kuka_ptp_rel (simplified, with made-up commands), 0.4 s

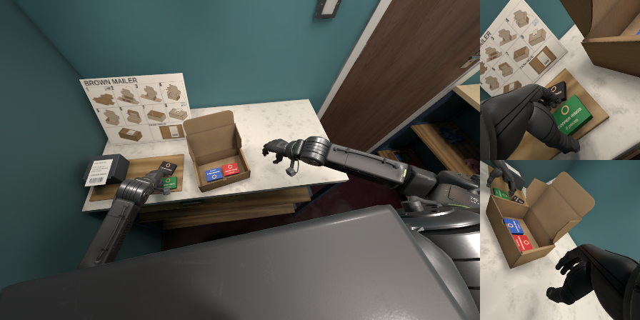R joints 15 66 -45 127 34 -41 28, 418 -194 125, 11 8 -99, 83 54 14, 33, tips 13 17 104, 18 62 105, 4 62 105, -10 62 102, -24 64 92. L joints -9 33 -14 114 14 -60 25, 429 249 34, 0 0 -100, -100 4 0, 68, tips 13 1 105, 17 -80 106, 3 -80 105, -11 -80 102, -23 -80 90. Torso joints 815. Base. Camera 118 -13 668, 50 -10 -86, -19 -98 0

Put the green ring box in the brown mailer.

R: GRIP(32.5)
L: PTP_REL {A1 -0.05, A2 -0.05, A3 -0.05, A4 -0.33, A5 0.09, A6 0.43, A7 -0.14}
L: GRIP(68.4)
